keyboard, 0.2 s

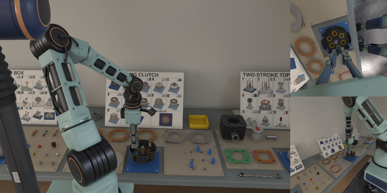R -57 720 945, 0 100 0, -6 0 -100, 18. Base. Camera 824, -1 47 88, 100 2 0

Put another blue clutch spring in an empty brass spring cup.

> a9 r4 w6 x1
